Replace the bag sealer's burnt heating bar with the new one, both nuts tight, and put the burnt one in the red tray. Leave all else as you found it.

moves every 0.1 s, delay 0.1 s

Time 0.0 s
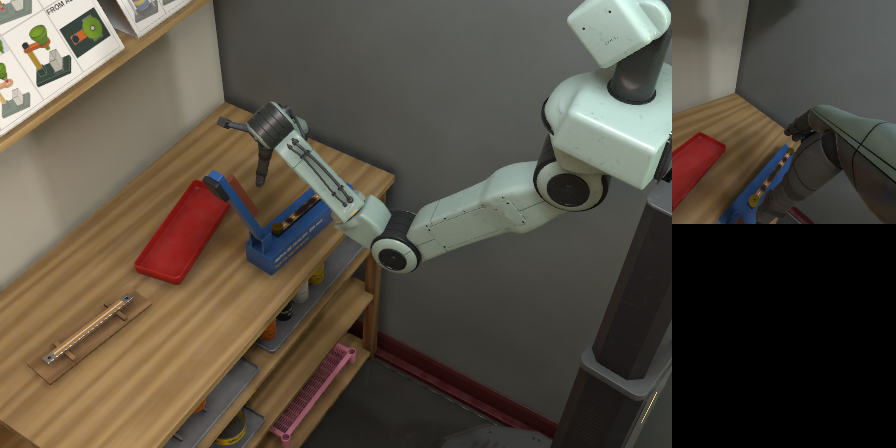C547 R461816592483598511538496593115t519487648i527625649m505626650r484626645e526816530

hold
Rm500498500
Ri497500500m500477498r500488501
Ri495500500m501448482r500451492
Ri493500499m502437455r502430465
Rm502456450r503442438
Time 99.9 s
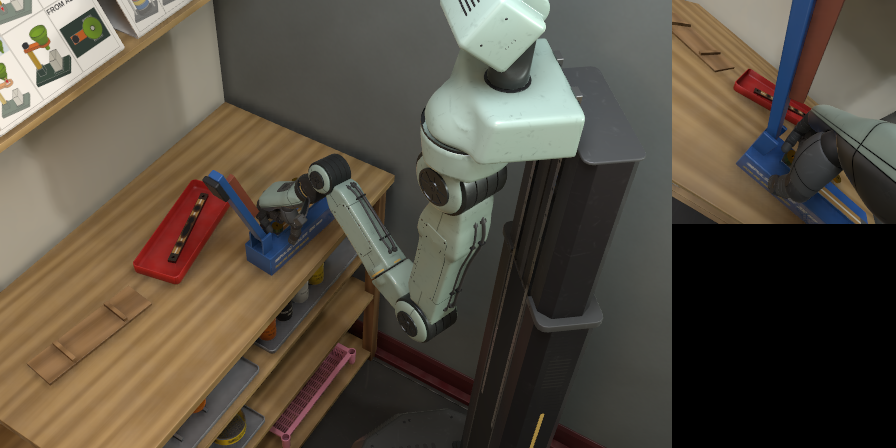C547 R463865583500600500415500553027t519524648i520588650m508552590r486549580e539843508

R519499515
R524500508
R524500498i500492499
R516500488i501491499
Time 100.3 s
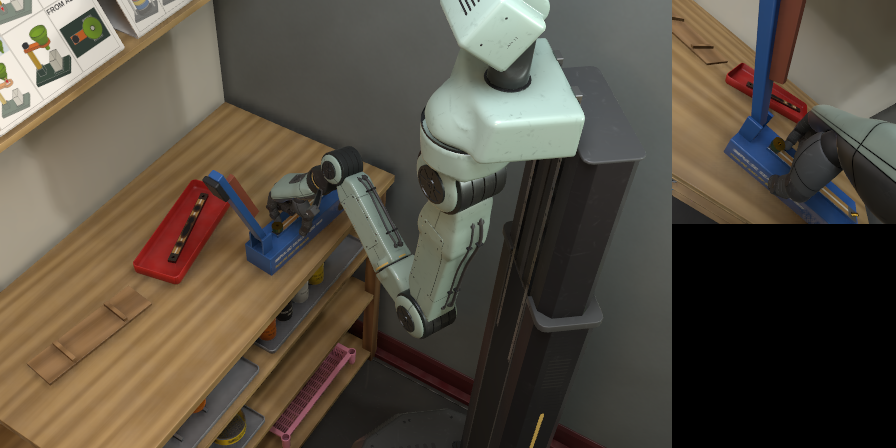C547 R470865588500600500416500554029t519524648i518593650m508552590r486549580e539843510

R504500482i501493499
R490500482i500497500
R480501484
R476501493i499504501
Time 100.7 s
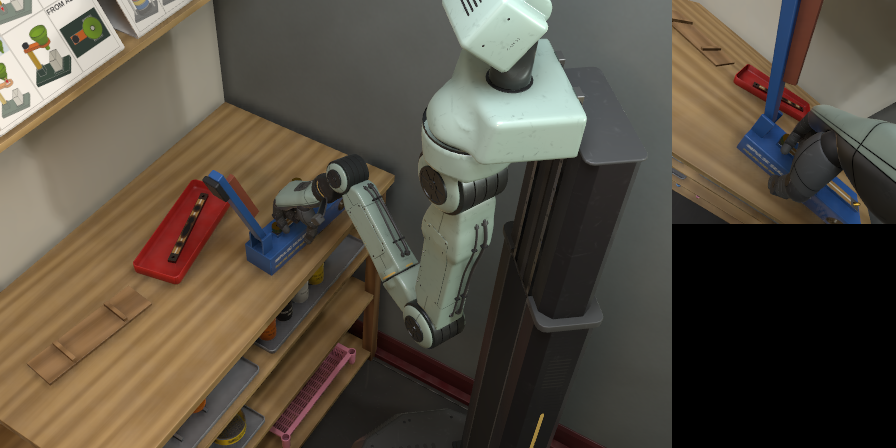C547 R471864581500600501416500554024t519524648i520581649m508552590r486549580e542843504

R476501502i499507501
R484500512i499509501
R496500519i499508501
R509500519i499503500
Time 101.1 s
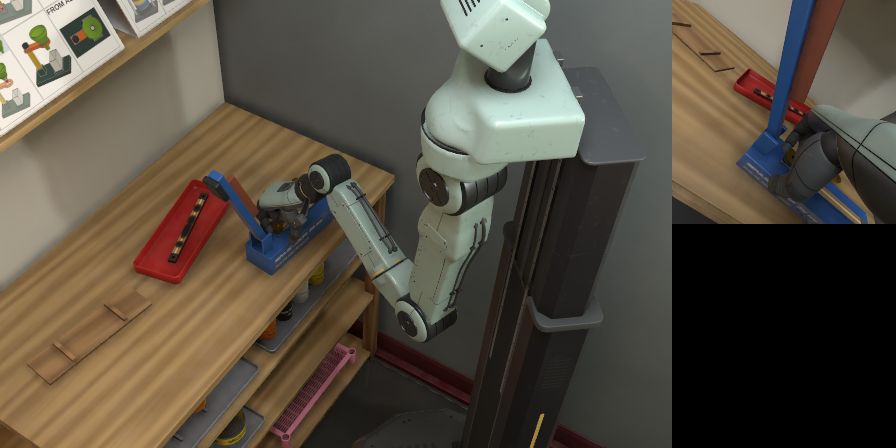C547 R463865583500600500415500553027t519524648i520588650m508552590r486549580e538843508

R519499515
R524499506i499496499
R523500497i500493500
R514501488i501492500
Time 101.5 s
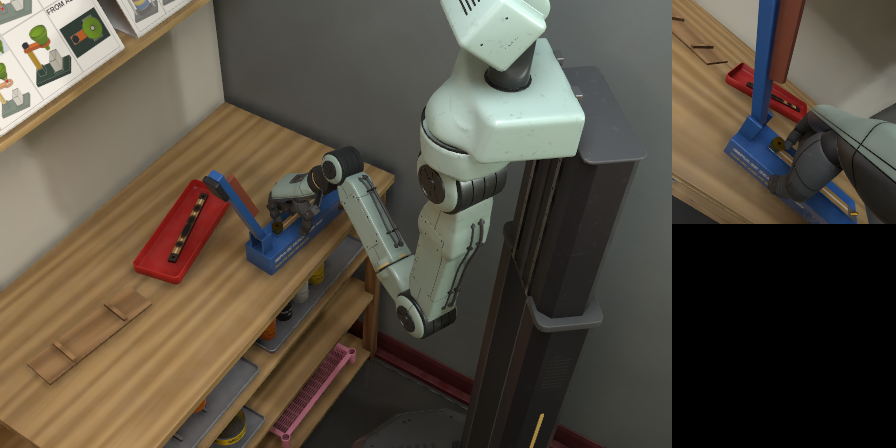C547 R471864588500600500416500554030t519524648i518594650m508552590r486549580e539843510

R504501482i501493500
R491500481
R480501484
R475501492
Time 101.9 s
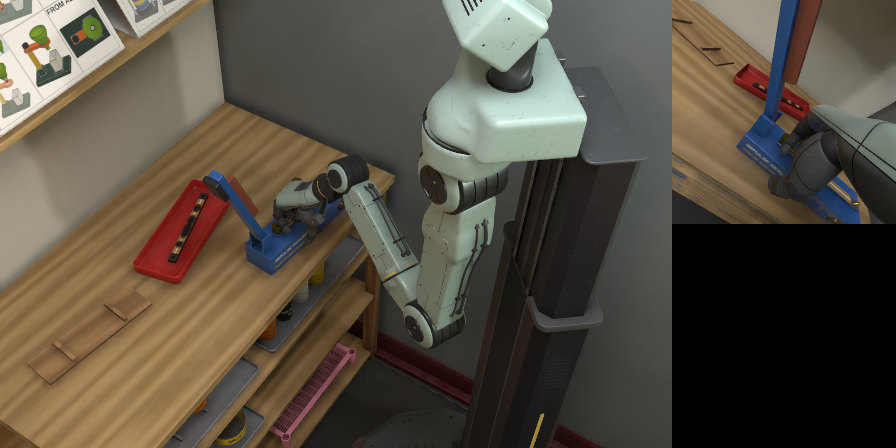C547 R471864581500600500416500554024t519524648i520582650m508552590r486549580e542844504

R476501502i499506500
R485500512i499507500
R496500518i499507500
R509499518
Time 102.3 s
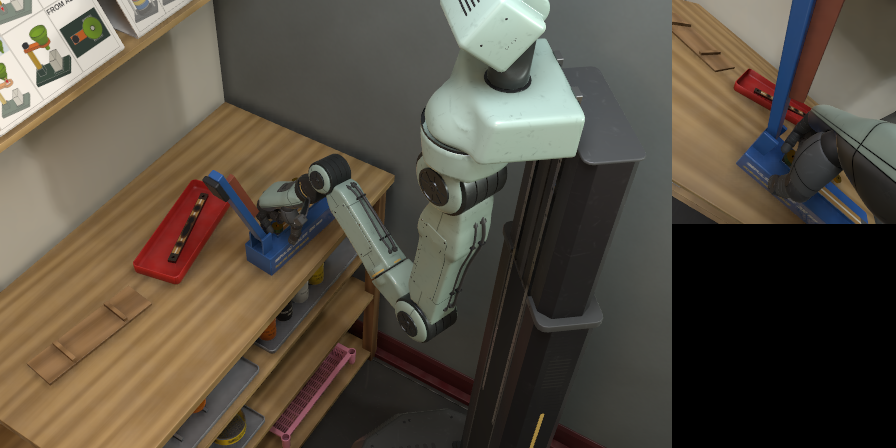C547 R463865583500600500415500553026t519524648i520586650m508552590r486549580e539843508

R519499516
R524500508i499497500
R524501498i499493500
R516500488i500492500
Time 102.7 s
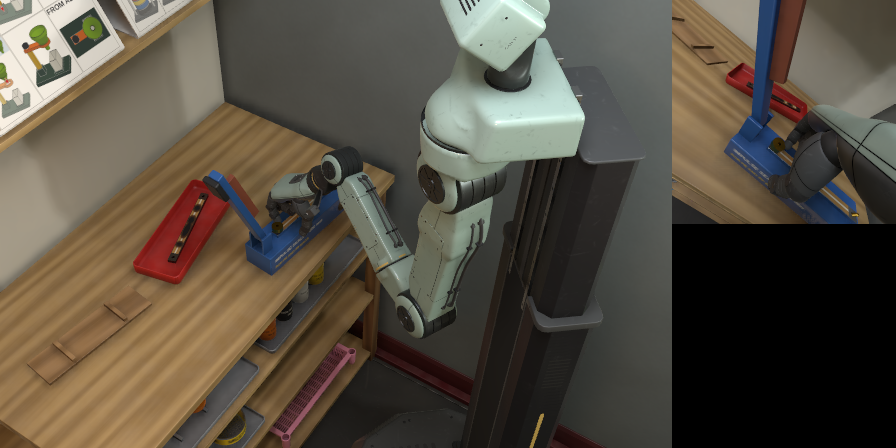C547 R470865588500600500416500553030t519524648i518594650m508552590r486549580e539843510

R504500482i500493500
R490500482
R480501484i500497499
R475501492i499502500
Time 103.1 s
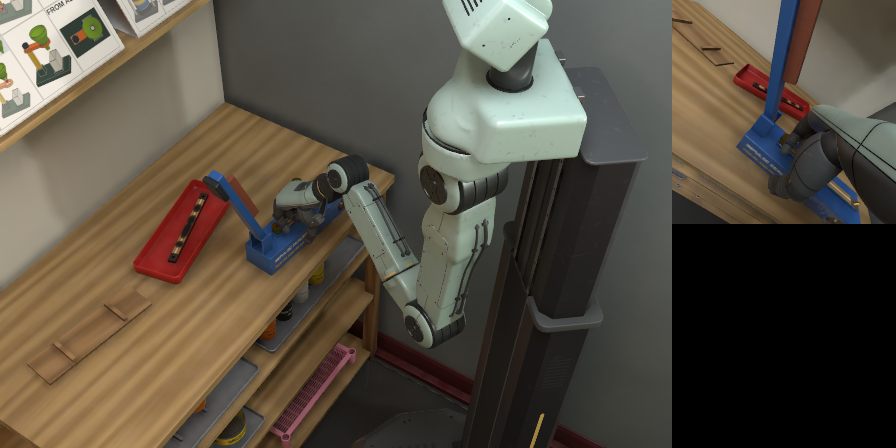C547 R471864582500600500416500554024t519524648i520582650m508552590r486549580e542843504

R476501501i499506500
R485500512i499507501
R496500519i499506501
R509500519
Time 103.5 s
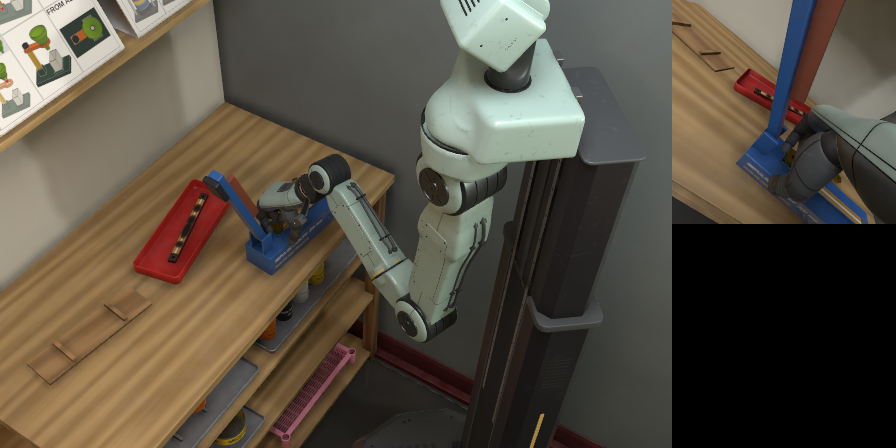C547 R463865583500600500415500553026t519524648i520587650m508552590r486549580e539843508

R519500515
R525500507
R524500499i500493499
R515500496i501491499
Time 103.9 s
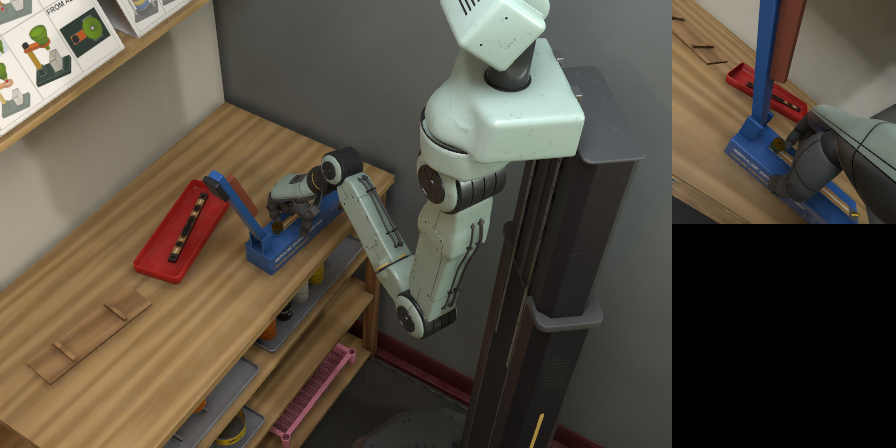C547 R470865588500600500416500554029t519524648i518594651m508552590r486549580e539843510

hold
R500500500i500499500
hold
hold
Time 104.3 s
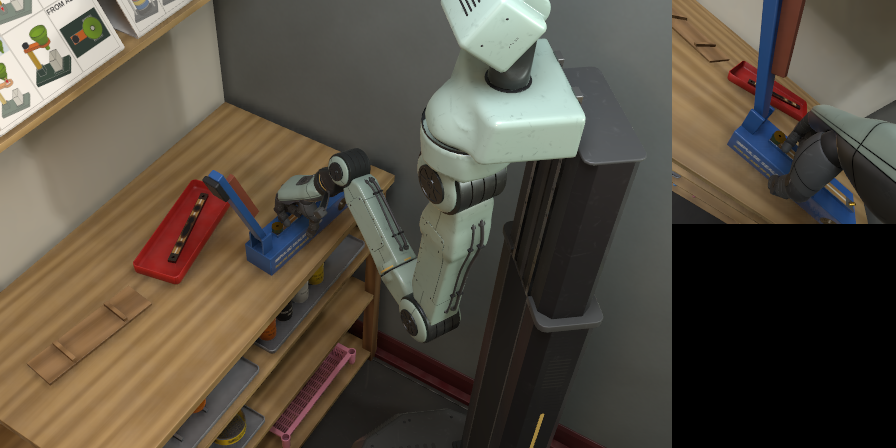C547 R473865587500600500416500554026t519524648i519587650m508552590r486549580e540843507

hold
R501500491
R499500484
R491500482
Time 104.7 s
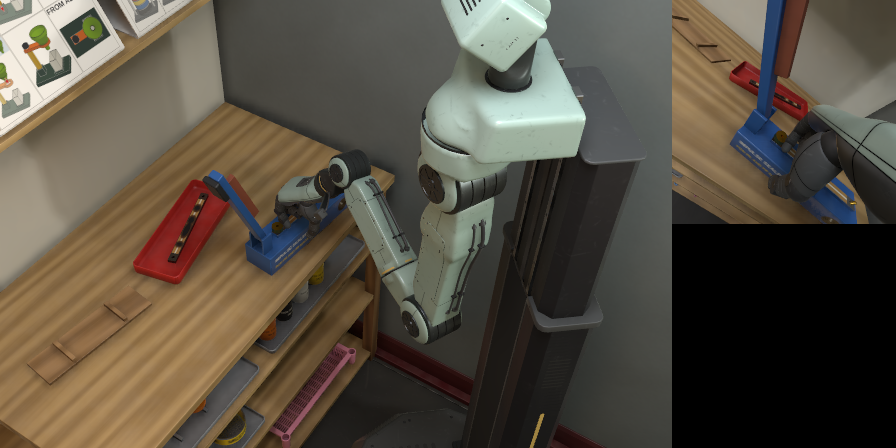C547 R473865585500600500416500554026t519524648i519587650m508552590r486549580e541843507

R481501483
R475501492i500505501
R475501503i499507501
R484501513i499508501
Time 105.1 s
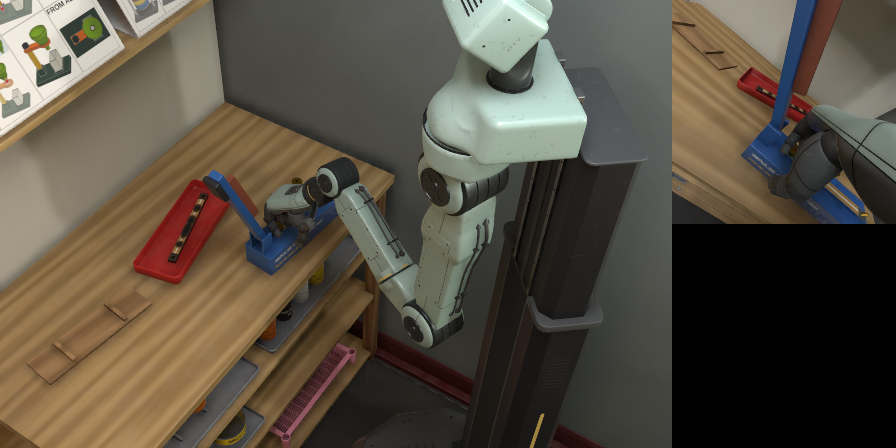C547 R466865580500600500416500554024t519524648i521583649m508552590r486549580e541843505

R496501518i499505500
R510499517i499500500
R519499514i500498500
R523500507i500494499
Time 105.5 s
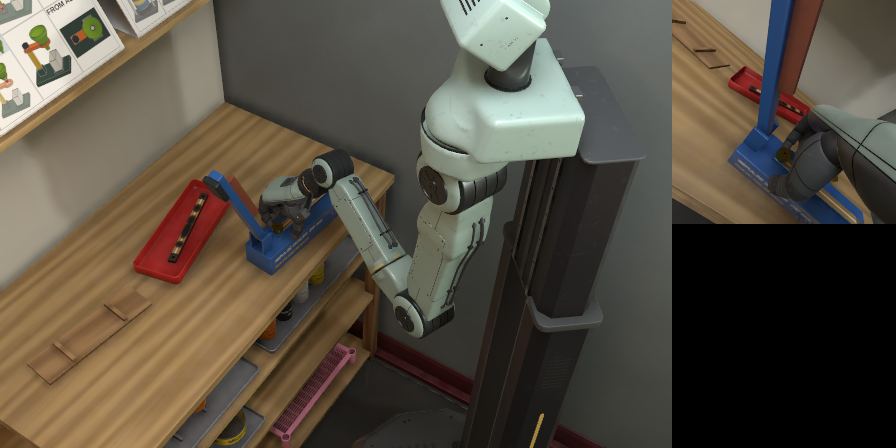C547 R465865587500600500415500553030t519524648i519594650m508552590r486549580e538843510

R523501498i501491499
R516500488i501490499
R505500481i501493499
R491500481i500496500
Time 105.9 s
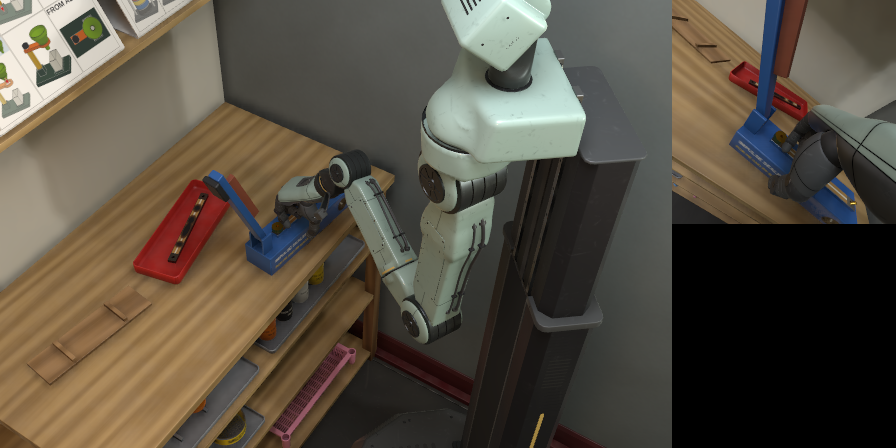C547 R473865585500600500416499554026t519524648i520586649m508552590r486549580e541843506

R481501485i500499500
R476501494i499503501
R477501503i499506501
R485500512i499508501
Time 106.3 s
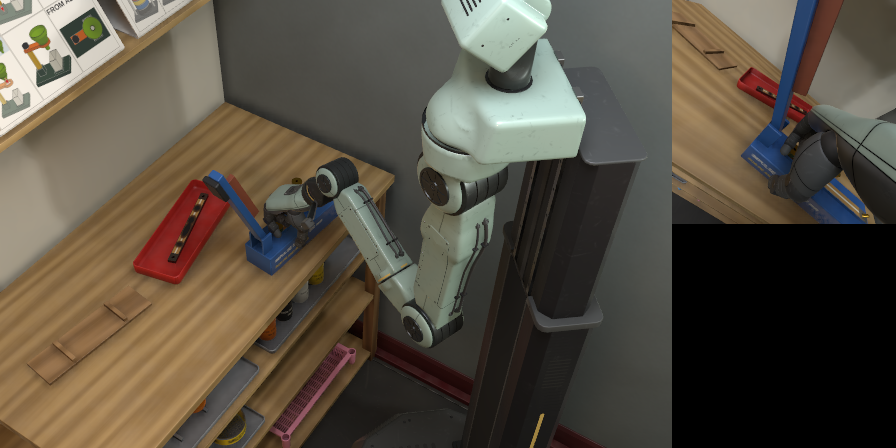C547 R465865580500600500416500553023t519524648i520581649m508552590r486549580e541843505

R497500518i499507501
R510500518
R519500515
R524500507i500496499
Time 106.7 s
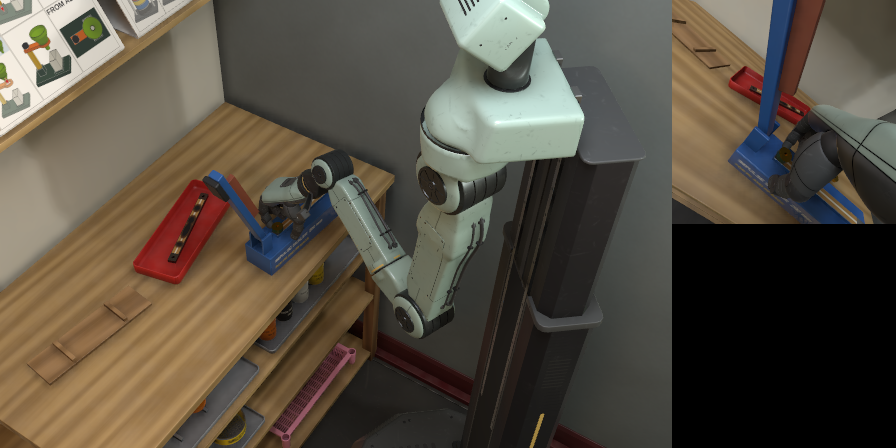C547 R465865587500600500415500553030t519524648i519594651m508552590r486549580e538843510

R524500498i500493499
R516500488i501491499
R504500482i501493499
R491500481i501495499
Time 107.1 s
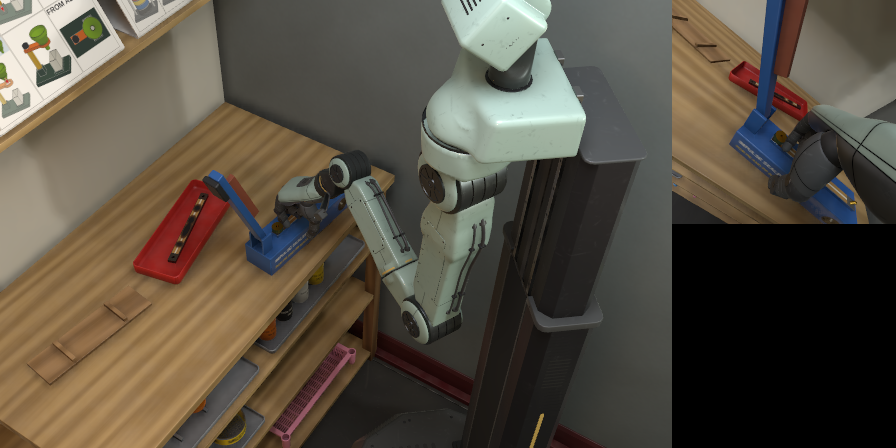C547 R473865585500600500416499554027t519524648i519588650m508552590r486549580e541843506

R481501484i500498500
R476501493i500502501
R476501502i499505501
R484501511i499508501
